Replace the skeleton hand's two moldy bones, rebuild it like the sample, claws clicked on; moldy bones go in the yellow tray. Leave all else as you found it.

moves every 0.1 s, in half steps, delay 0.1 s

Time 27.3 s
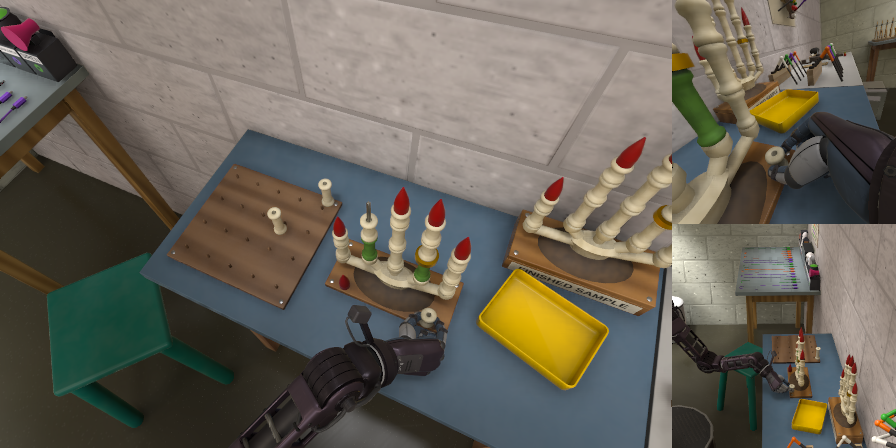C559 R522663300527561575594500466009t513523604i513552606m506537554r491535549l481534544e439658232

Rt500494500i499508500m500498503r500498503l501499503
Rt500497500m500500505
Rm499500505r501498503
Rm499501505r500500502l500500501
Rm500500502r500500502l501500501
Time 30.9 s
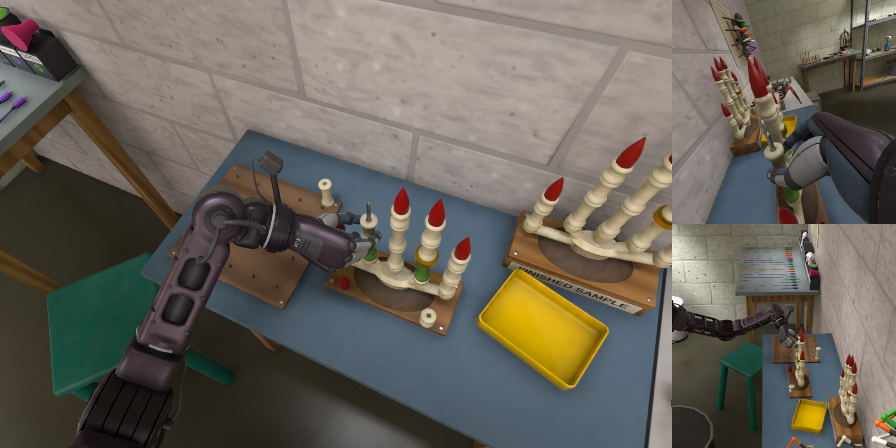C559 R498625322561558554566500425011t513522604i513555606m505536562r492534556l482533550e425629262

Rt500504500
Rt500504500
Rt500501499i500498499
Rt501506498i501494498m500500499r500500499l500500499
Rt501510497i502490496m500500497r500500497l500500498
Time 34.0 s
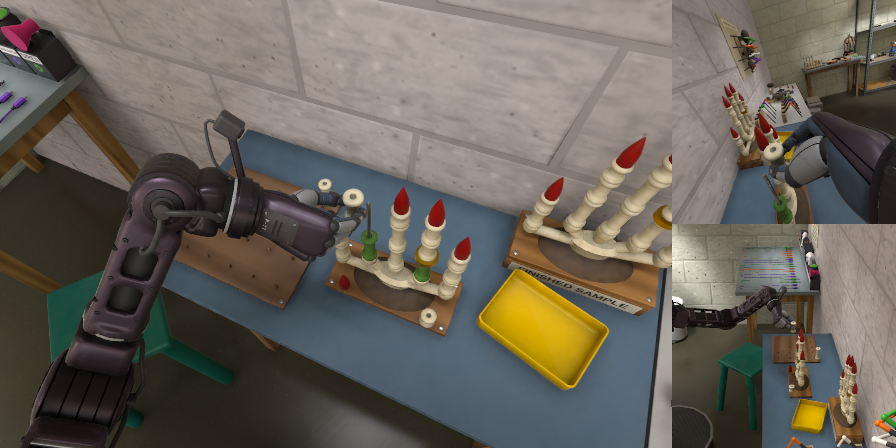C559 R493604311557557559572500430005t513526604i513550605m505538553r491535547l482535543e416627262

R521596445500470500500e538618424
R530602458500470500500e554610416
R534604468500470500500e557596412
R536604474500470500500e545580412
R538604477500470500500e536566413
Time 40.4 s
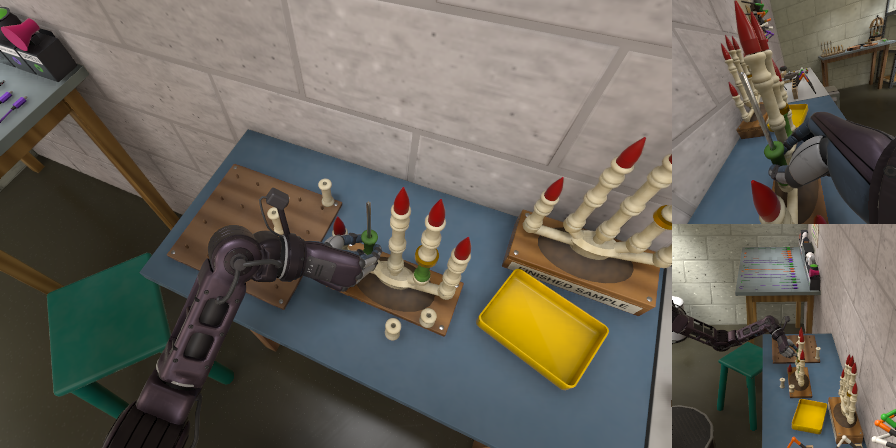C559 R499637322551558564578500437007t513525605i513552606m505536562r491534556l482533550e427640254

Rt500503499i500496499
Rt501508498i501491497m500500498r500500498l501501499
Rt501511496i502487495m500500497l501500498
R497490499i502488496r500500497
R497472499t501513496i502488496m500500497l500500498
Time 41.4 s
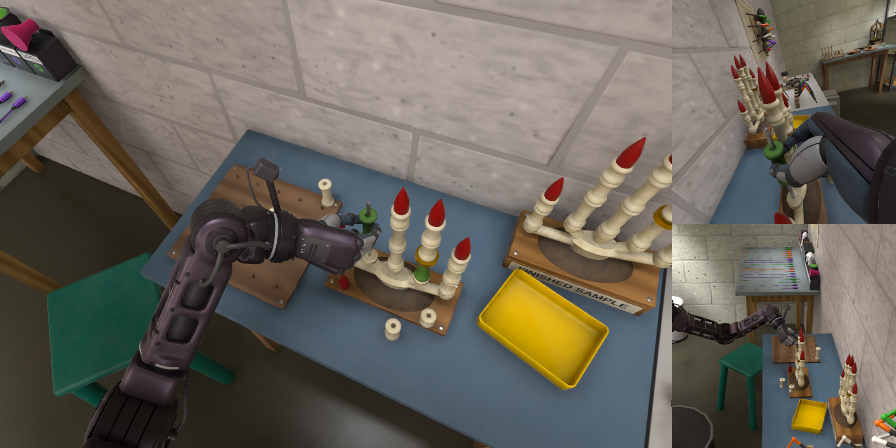C559 R499617322551558564578500437004t512527604i514551605m506537556r492534551l482533545e425630261

R499392498e499432534
R498406497e499438527
R498428497t502512497m500501499r500501498l500501499e501452519
R499456498
R499480498
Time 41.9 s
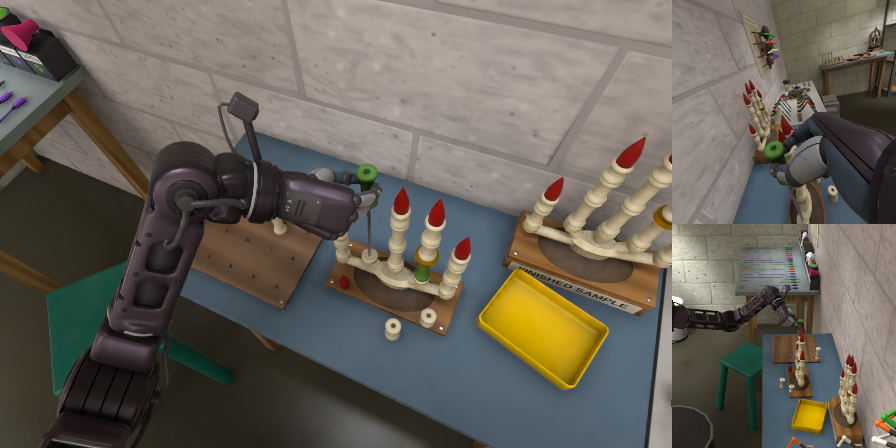C559 R499597322551558564578500437005t512527604i514551605m506537553r492534548l482534544e425616268

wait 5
R498498497
hold
hold
hold
R488496486
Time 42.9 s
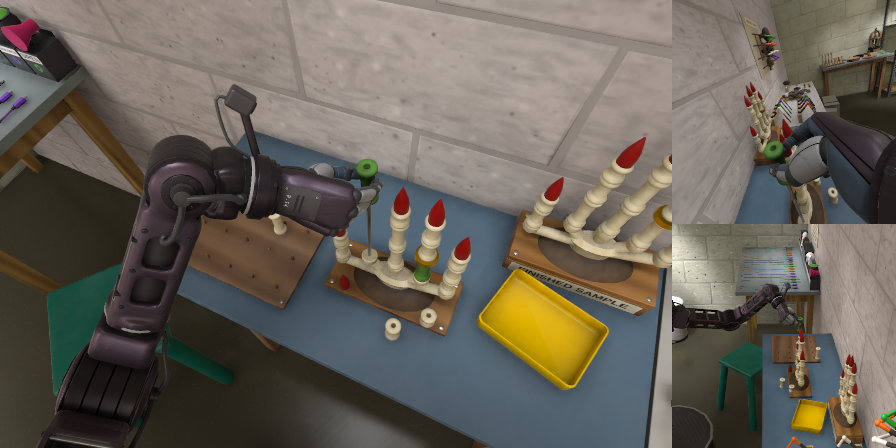C559 R499596321551558564578500437005t512527605i514551605m506538553r492534548l482534544e425616268

R480496470
R477494441502494499500t503512496m500500499r500501499l500501499
R488500417500490500500
R524520414500486500500
R564540426499484498500e538552477
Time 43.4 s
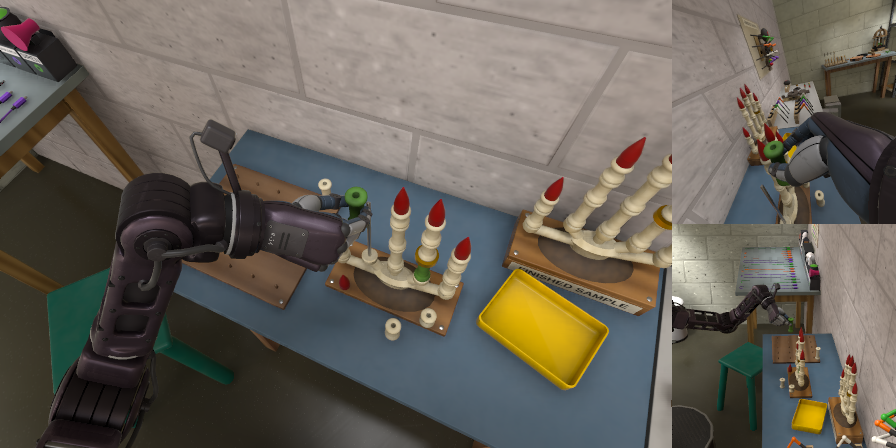C559 R497597307547557567582500442005t514527604i514551605m506538552r492535547l482535543e421624264

R591552442499484498500e548542482
R598556449500486500500e538522489
R594556457500488500500e543518488
R593560462500486500500e562526481
R596566474500486500500
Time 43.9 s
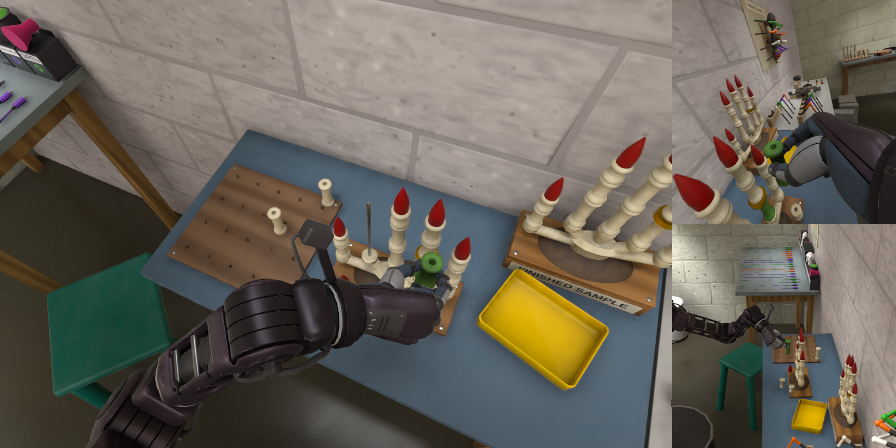C559 R520612295538557572589500454005t514527604i514551605m506538552r492535547l482535543e433632260

R597570486500486500500
R593574503500486500500
R589576518502484499500
R580578533502484499500
R575580544500486500500
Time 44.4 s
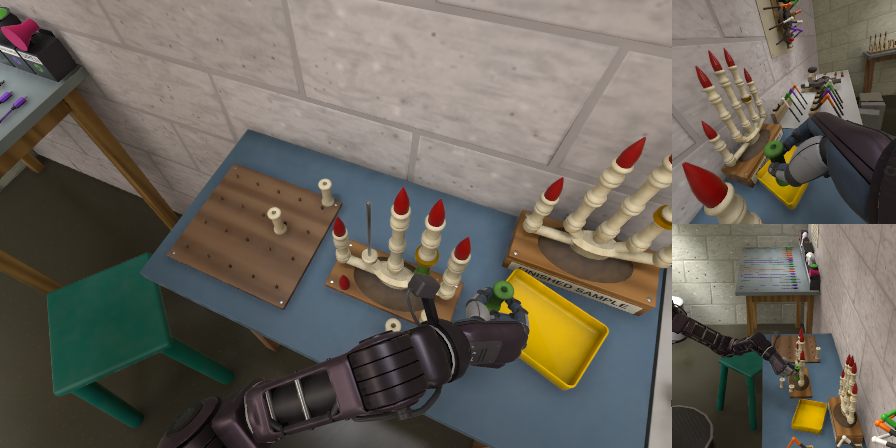C559 R544631297528557577594500466005t514527604i514551605m506538552r492535547l482535543e451637252

R571578549500488500500
R564572546500488500500
R546554537500490500500
R528534524500494500500
R511516512t500512496r500501499
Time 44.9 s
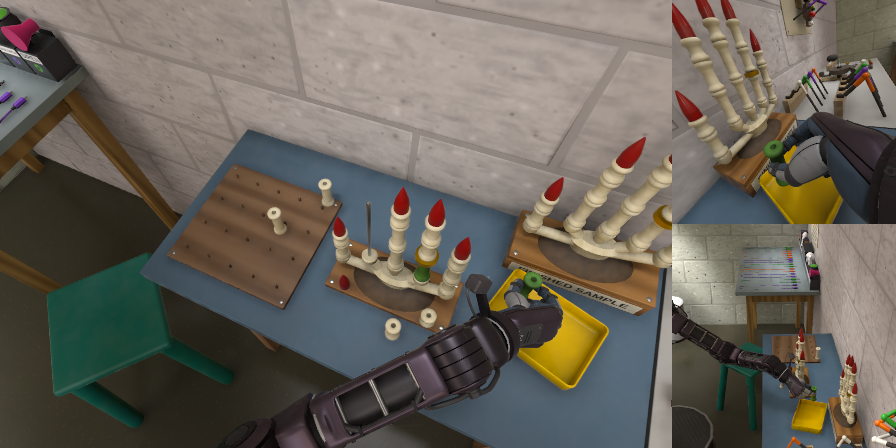C559 R558646307521557579597500474005t514527604i514551605m506538552r492535547l482535543e466633248

hold
hold
hold
hold
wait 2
R498498501
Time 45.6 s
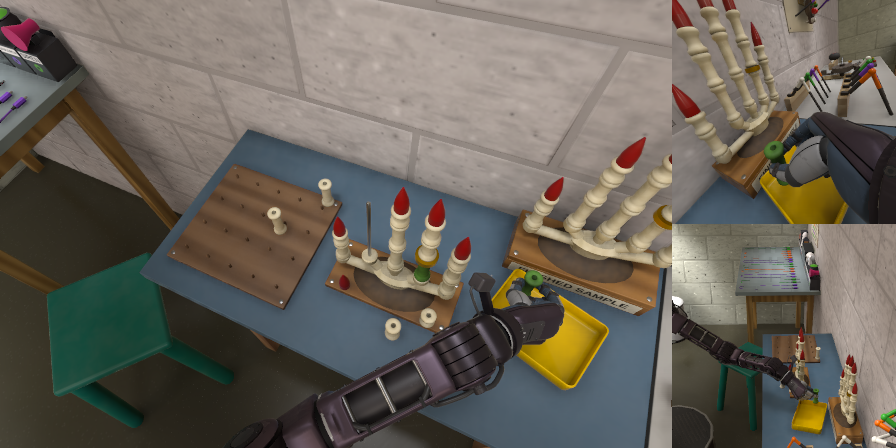C559 R558647308521557579597500474005t513527604i514551605m506538552r492536547l482535542e467632247

hold
hold
hold
R500510500
R502526503
R501542502
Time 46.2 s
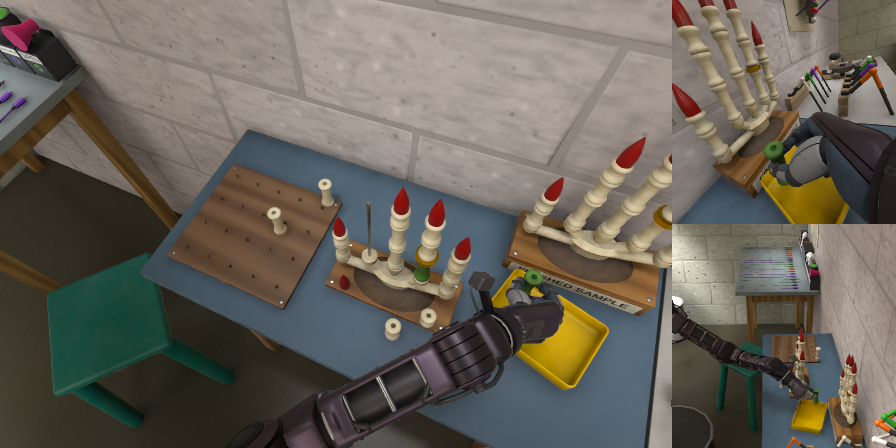C559 R559649309521557579597499474005t513527604i514551605m506538552r492536547l482535542e468632247

R500548500
R499540498
R499526498
R498510497
hold
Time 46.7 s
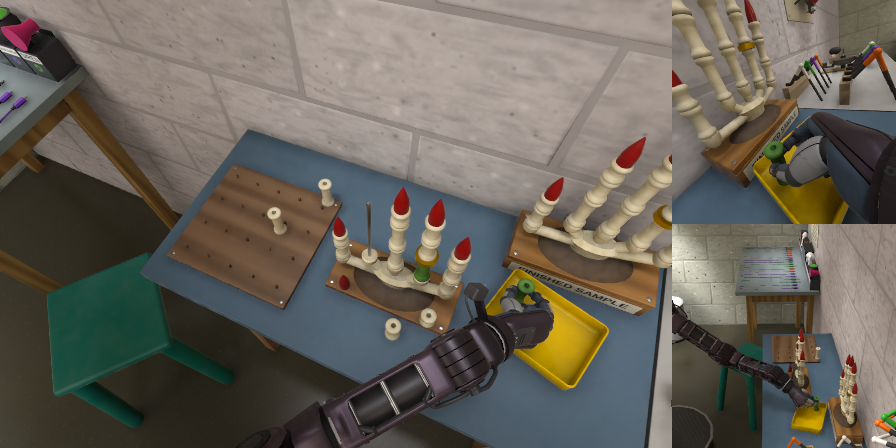C559 R559658309521557579597500474005t513527604i514551605m506538552r492536547l482535542e469633245

Rt502512497
R497498499
hold
Rt501506498i500494498
Rt500500499i500500501
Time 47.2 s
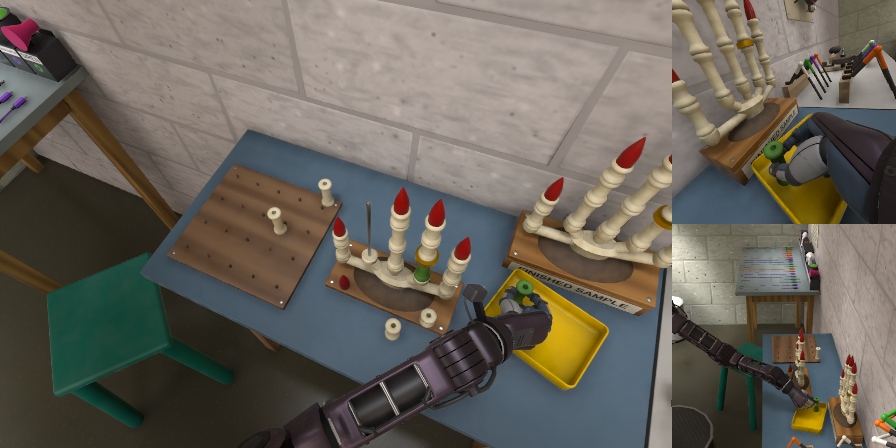C559 R559658309521557579597500474005t513527605i514551605m506538552r492536547l482535542e469633245

Rt500498500i500502500
Rt500496500i501504500
Rt500492500i500508499m500500502r500499501l500500501
Rm500500505r500498505l500498504
Rt500496500m500500506r500499504l500499503
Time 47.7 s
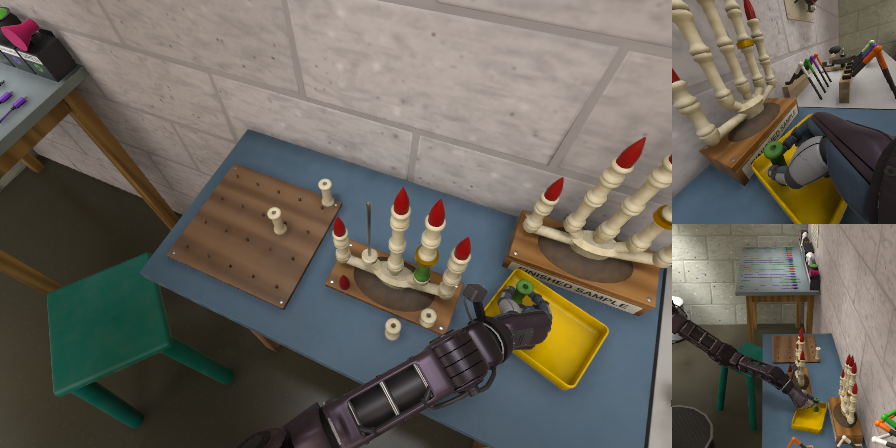C559 R559658309521557579597500474014t513521604i514557606m506537553r492536547l482535543e469633245

Ri499501500m500500505r500498504l501499505
Rm500500505r500499504
Rm500499504r500499504l501499503
Rm500500502r500501503l500499502
Rm500500501r500500502l500500501
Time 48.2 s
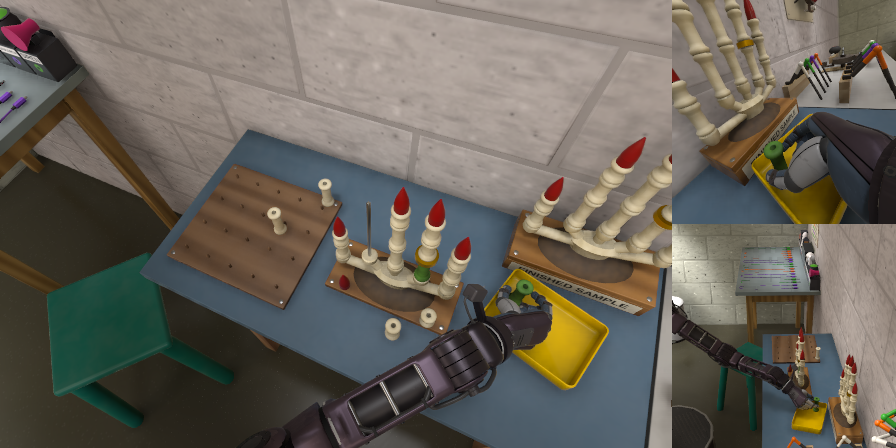C559 R559658309521557579597500474017t513519604i513560605m506537561r492533554l482533549e469633245

Rl500500501
R498496497
R496494486
R492486477m499500501
R484468465501498502500
R472448458
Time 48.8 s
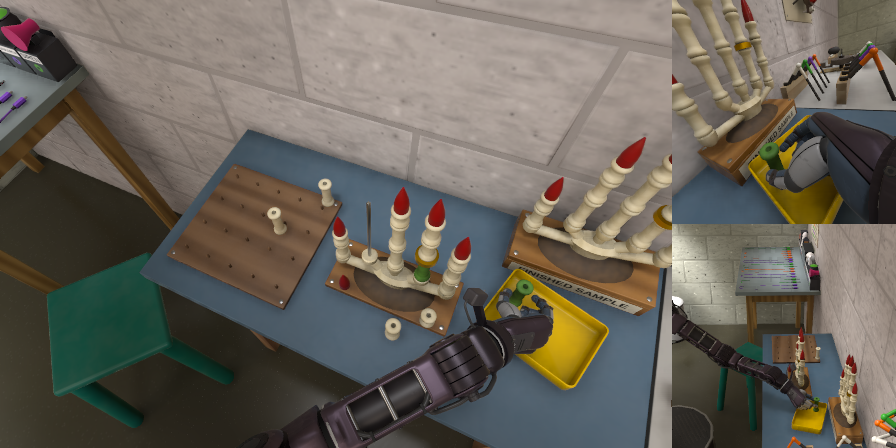C559 R558657306521557579597500474017t513519604i513560605m505537562r492533555l482533550e466637244

R445440457500496500500
R418444461500494500500
R402450464500492500500
R395452469500492500500
R395458479500492500500
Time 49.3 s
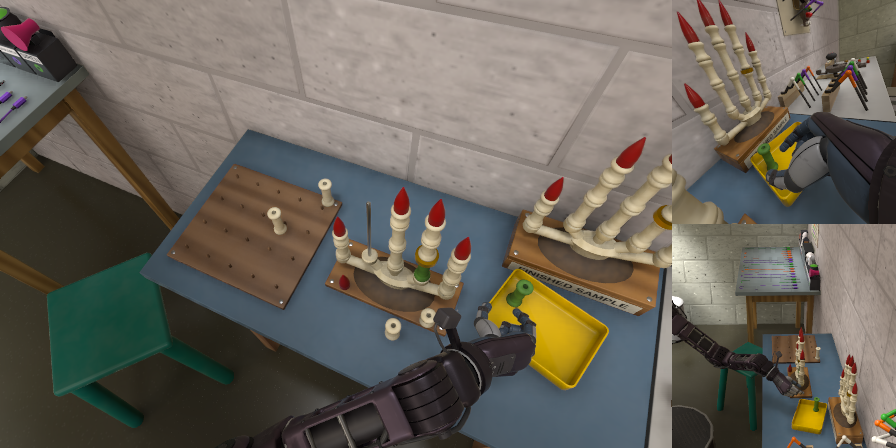C559 R541643296518557580598500479017t513519604i513560605m505537562r492533555l482533550e450647243

R391462488500492500500
R391468506500492500500e429516502
R391474520500492500500
R393482538500492500500
R395486551500492500500e445508493
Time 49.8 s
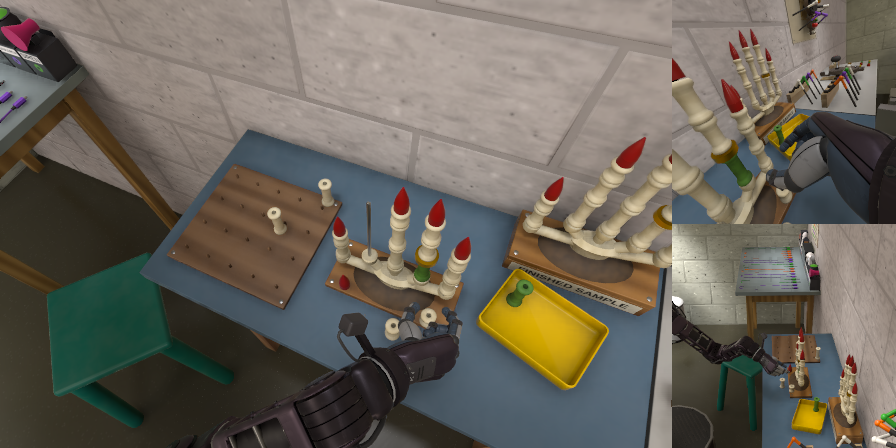C559 R514635296513557581599500485017t513519604i513560605m505537562r492533555l482533550e431650244

R399490558500492500500e471518478
R403496560500492500500e490522471
R404500562501492502500e498518475
R402504565500492500500e501514480
R405512563500492500500e498510487
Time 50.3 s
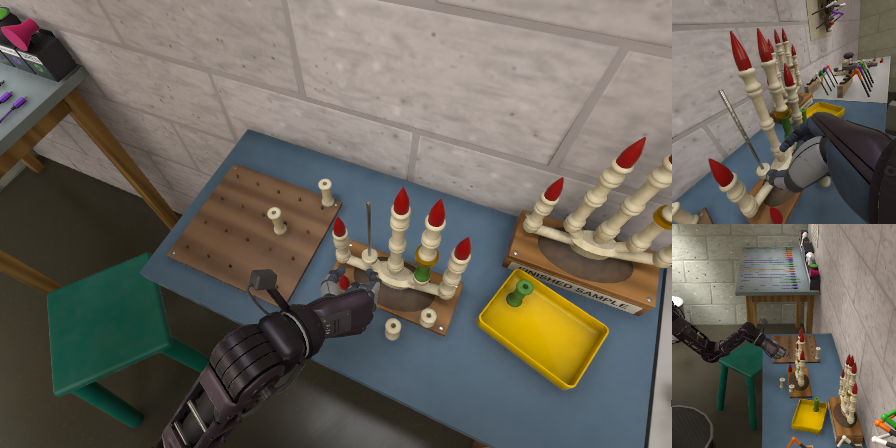C559 R489634311508557582600500491017t513519604i513560605m505537562r492533555l482533550e427654239

R406522565500490500500e494506492
R412530566500490500500e499504496
R415536567500492500500e496500501
R423540561501492502500e501498502
R430540554e496496505
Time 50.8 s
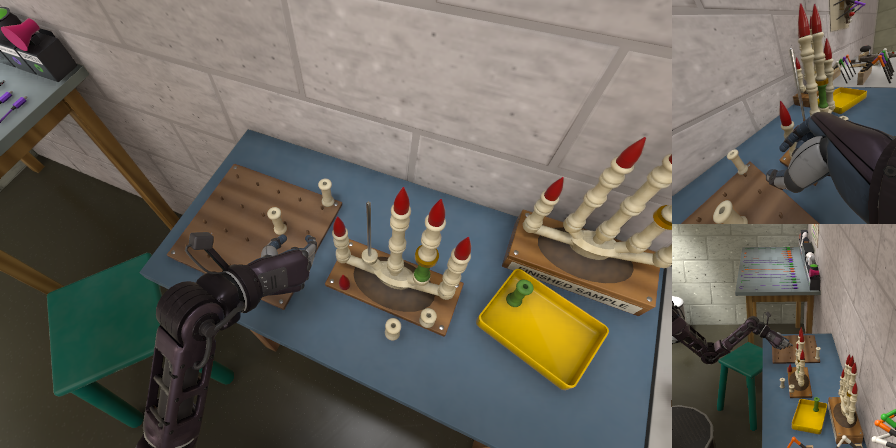C559 R467641328502558582600500497017t513519604i513560605m505537562r492533555l482533550e426654239

R448534542500494500500
R467520527
R483508511
R494502502
hold
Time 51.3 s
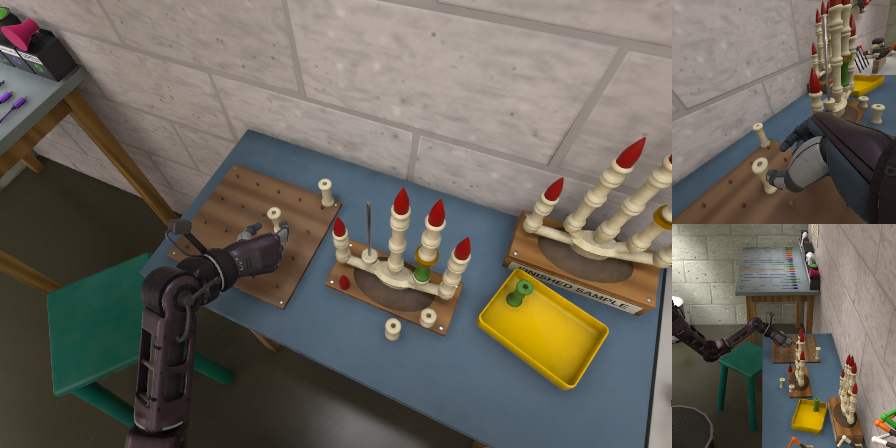C559 R457647336500558582600500500017t513519604i513560605m505537562r492533555l482533550e424654240

R499498498
hold
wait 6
R499514506
R498530516e516500499
R499540527e529496504
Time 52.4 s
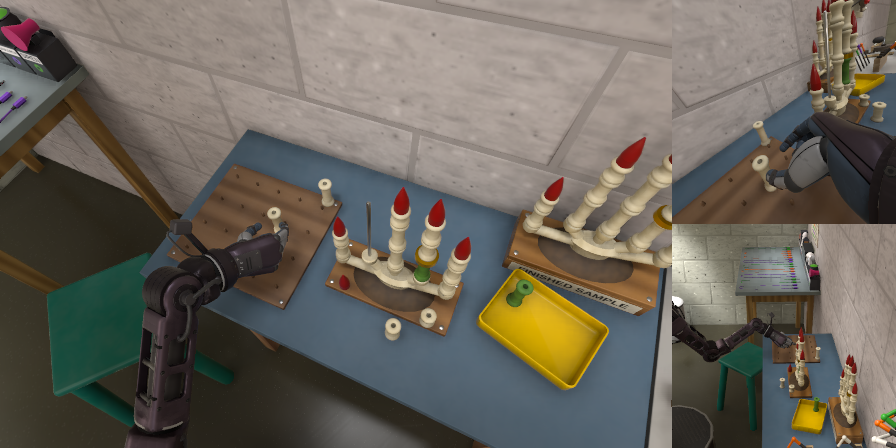C559 R457649337499558582600500501017t513519604i513560605m505537562r492533555l482533550e424653240

R501538533e534492511
R499528532e526488517
R499516527e518486517
R498504516
hold
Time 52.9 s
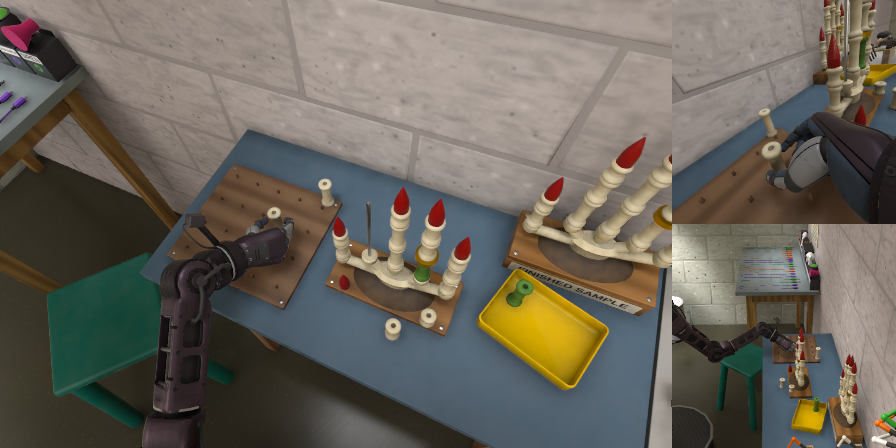C559 R457657345500558582600500500017t513519604i513560605m505537562r492533555l482533550e431651243

hold
hold
Rt500505500i500495500
hold
Rt500505500i500494500
Rt500504500i500494500
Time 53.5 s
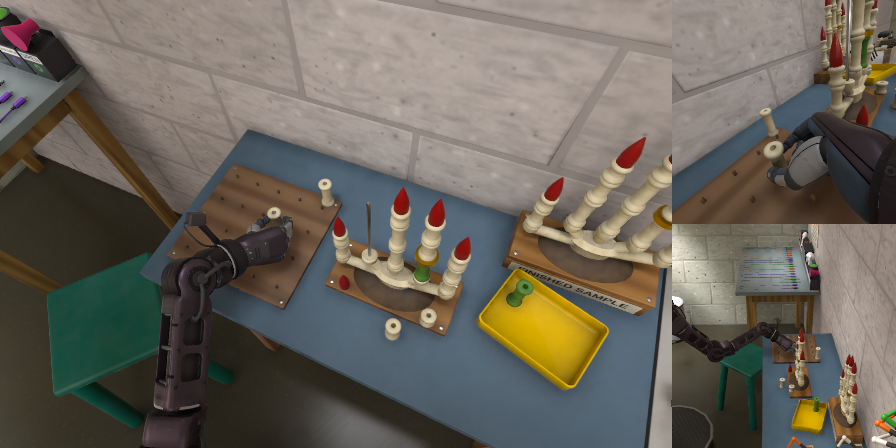C559 R457657345499558582600500501010t513523604i513555606m505537562r492533555l482533550e431651243

Rt500504500i501494500
Rt500504500i501494500
Rt500501500i500498500
Rt500505499i500494498m500500499
Rt500510497i501490496m501500497r500500498l500500498
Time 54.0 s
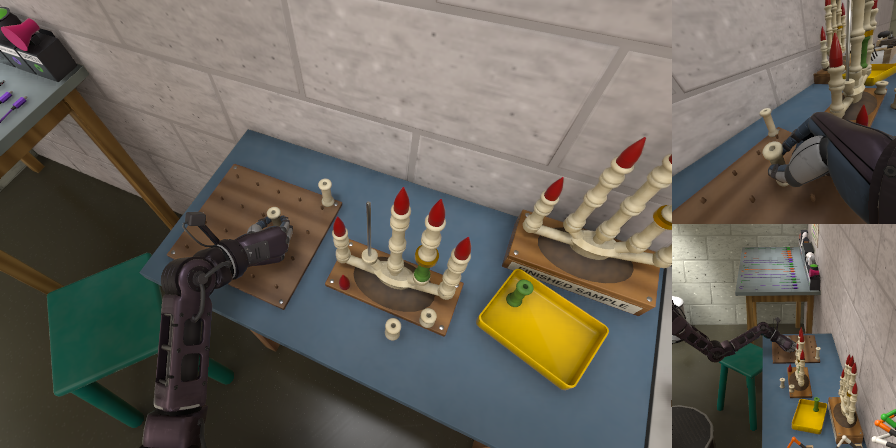C559 R457657345499558582600500501006t513525605i513551606m505537562r492533555l482533550e431651243

Rt501513496i502488495
R499490498i502489496m500500497r500500497l501500498
R499476498t501513496i502488496m500500497l501501498e519496504
R504452492502502499500r500500498e526492507
R517426482502508499500m500500497r500500498l500500498e521490510
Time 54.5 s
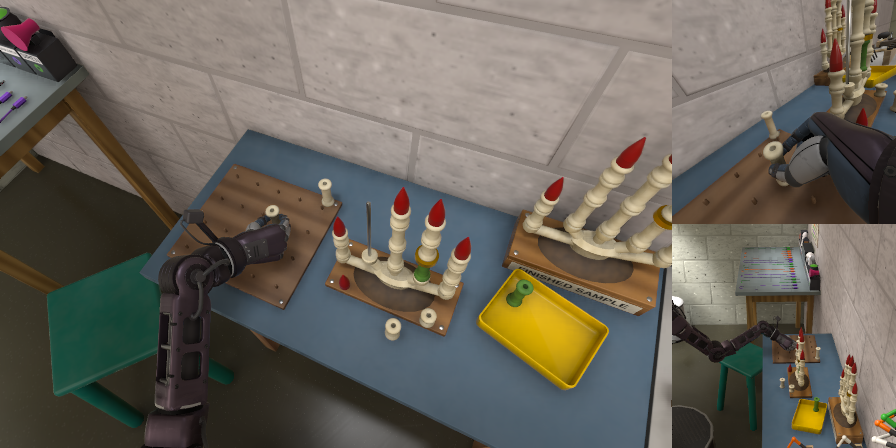C559 R458653345500557582600500500005t513526604i513550605m505537558r492533552l483533547e434650244

R528408467500512500500e502490513
R538402456500516500500m500500498r500500498l500500498
R542400451500520500500m500500498r500500498e486484519
R547398447502522499500e457474529
R545400448500522500500m500500498r499501498l500501498e431462537
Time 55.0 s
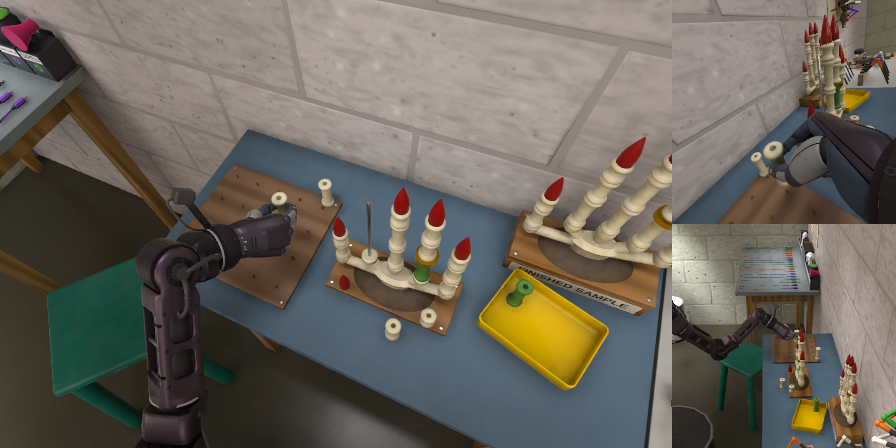C559 R468629334511557582599500486005t513526604i513550605m505537555r492533549l482533545e431646249

R547402447500522500500e425450543
R548404446500522500500e439440545
R553408446499522498500e458434545
R561410447499524498500m500501499r500501499l500501499e479430545
R570418451499524498500e502432542
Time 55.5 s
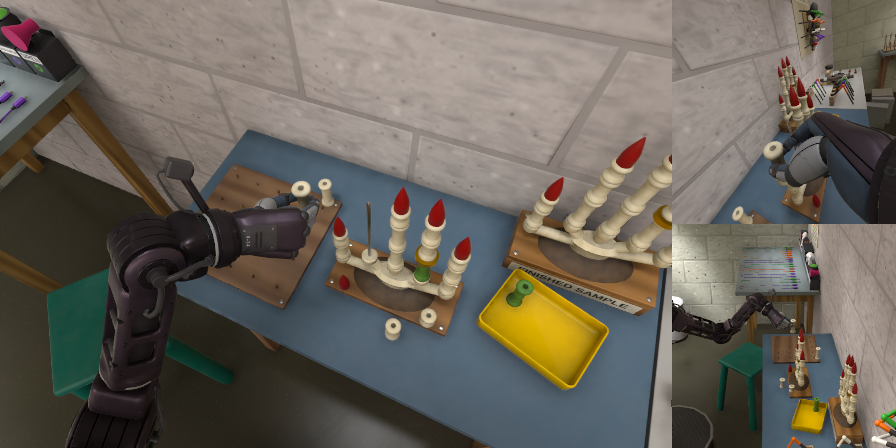C559 R481605321526557578595500468005t513526604i513550605m506537553r491534548l482535543e418632259

R577434468500520500500e527442537
R579456493500516500500
R565478512502512499500
R538498521e517478511
R512506518e496486505
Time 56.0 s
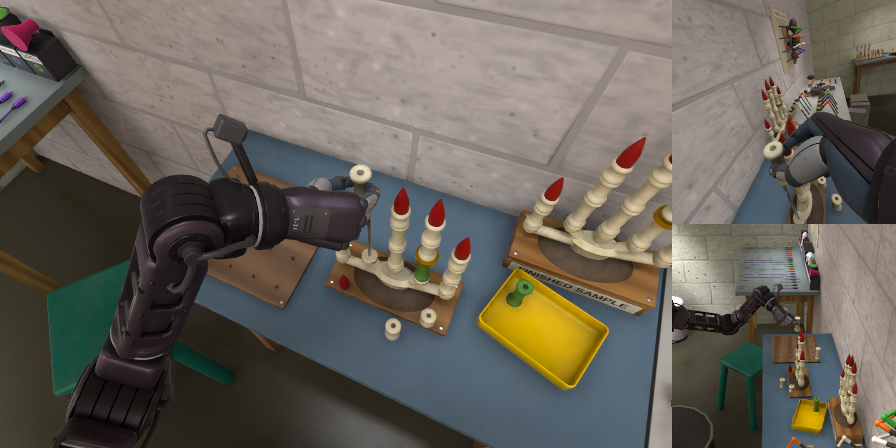C559 R499596320535557574590500457005t513526604i513550605m506538553r492535547l482535542e426621266

hold
hold
hold
R499500498
hold
R498504497
